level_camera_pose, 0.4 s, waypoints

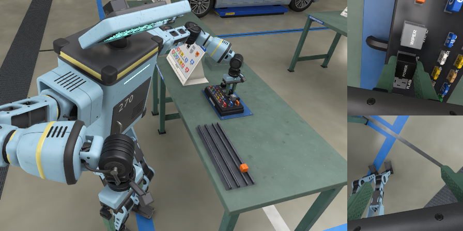R -103 620 360, 0 100 0, -47 0 -88, 110. L 386 877 1314, 0 100 0, -96 0 -28, 27. Base. Camera 952, 2 64 77, 100 -4 0
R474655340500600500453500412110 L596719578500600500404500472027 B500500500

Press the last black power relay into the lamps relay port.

L597723578500600500404500472000
